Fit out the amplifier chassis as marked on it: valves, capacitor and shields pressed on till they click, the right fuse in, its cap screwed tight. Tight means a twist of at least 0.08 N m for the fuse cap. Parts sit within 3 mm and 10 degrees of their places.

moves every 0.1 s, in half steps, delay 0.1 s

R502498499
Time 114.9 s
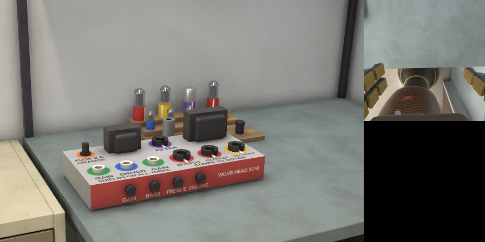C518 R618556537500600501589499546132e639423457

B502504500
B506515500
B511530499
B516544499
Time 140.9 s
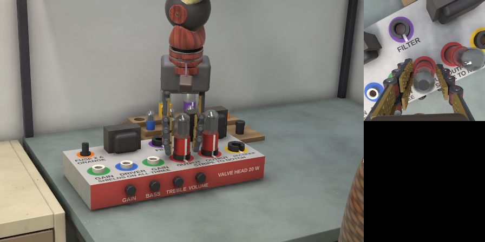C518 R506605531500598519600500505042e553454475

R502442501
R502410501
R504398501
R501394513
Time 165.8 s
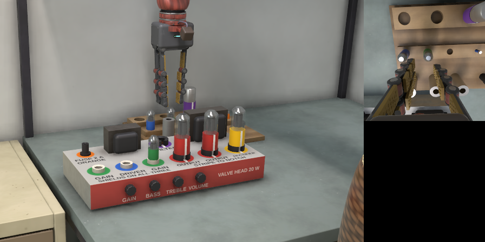C518 R500601600501600499589500546034e550492516

hold
R502496499
hold
hold
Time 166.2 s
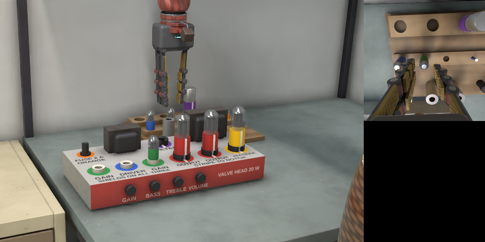C518 R500602603500600500589500546034e550495517

hold
R502512499
R502530499
R503548497
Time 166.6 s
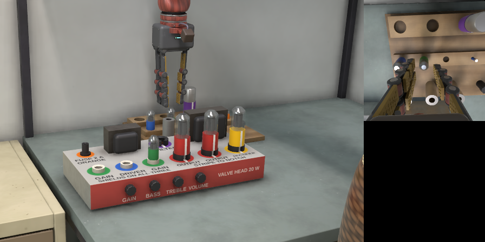C518 R500603603500600500589500546034e550495518

R502552499
R502546499
R503536497499500502476
R503518497
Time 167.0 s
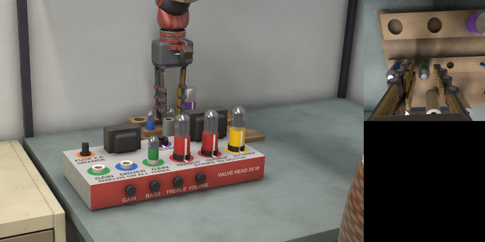C518 R500613603501600500589500546034e549502519

R505506497
hold
hold
hold
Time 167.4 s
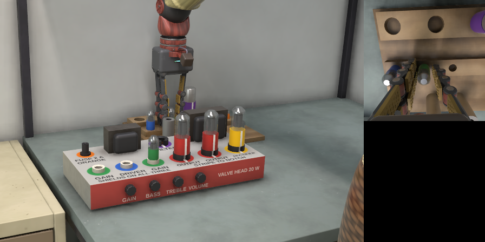C518 R500616603500600500589500546025e549504520

hold
hold
hold
R502492499
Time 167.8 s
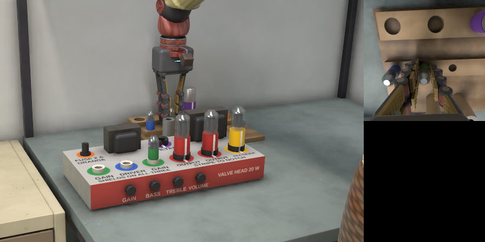C518 R500616603500600500589500546019e549504520

R502488499
R502480499
R503472497
R503454495
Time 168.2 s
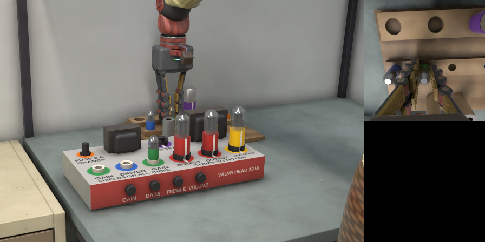C518 R500615603500600500589500546019e550503520

R501434490
R493412473
R484404450
R475420423
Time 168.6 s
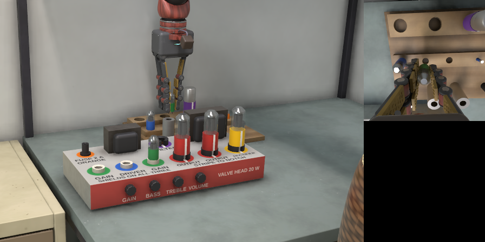C518 R499604601500600500589500546019e550494517

R468444403
R463472391
R461486388
R462494386
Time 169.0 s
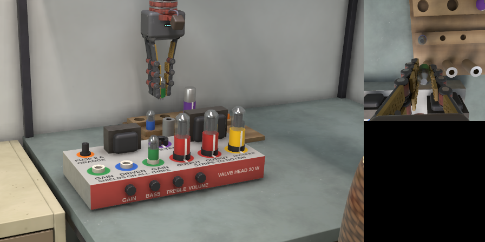C518 R493592583500600501589500546019e548477506

R464494387
R462492386
R462494386
R461494388500502500500
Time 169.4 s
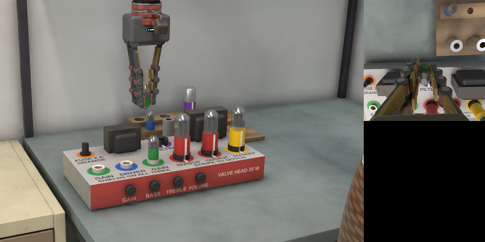C518 R484591561500600500589500546019e545467494

R461496388
R462494386
R462496386
R464496387
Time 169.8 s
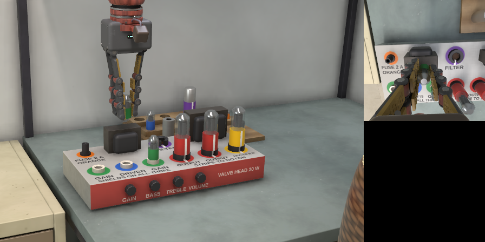C518 R476591539500600501589500545019e541461482

R465504391
R471526407498500499500
R477550430
R487554461
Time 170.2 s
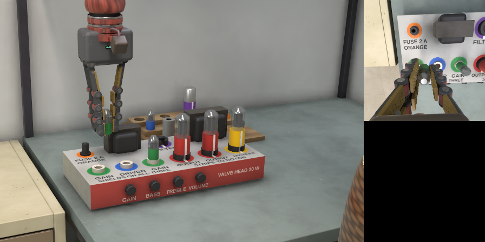C518 R468593517500600501589499545019e537458471

R496544484
R503522497
hold
hold
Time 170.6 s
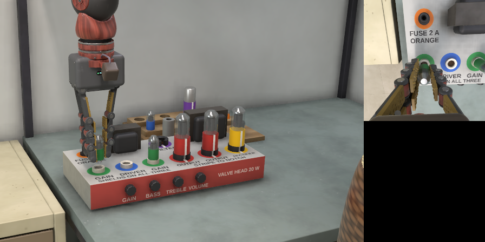C518 R466603512501600500589500545019e533463471

hold
hold
hold
R501502502
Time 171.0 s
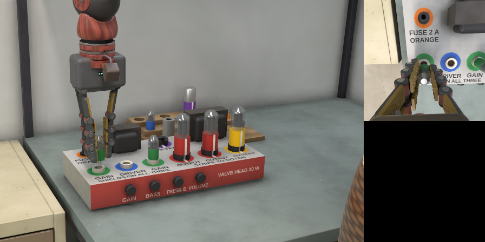C518 R466603512500600500589500545019e533463471

R501506502501500502500
R502510501
R504510499
R504512499502500501500
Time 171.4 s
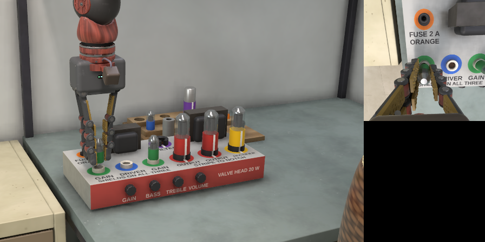C518 R466604513499600501589500545019e532464471

R504514499
R504518499
R506522500
R507524498
